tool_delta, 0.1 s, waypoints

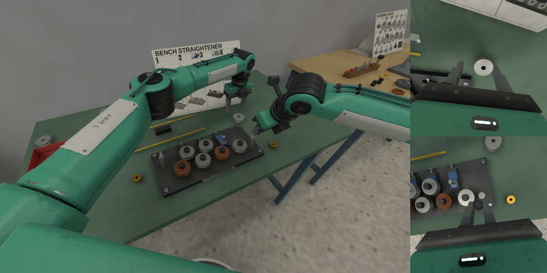R 179 391 403, -19 90 38, 90 1 43, 20. L 137 461 625, 0 100 0, 92 0 39, 65. Camera 526, 0 72 69, 100 0 0

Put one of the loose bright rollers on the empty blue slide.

R500500500500500500489 L481521502500501504500
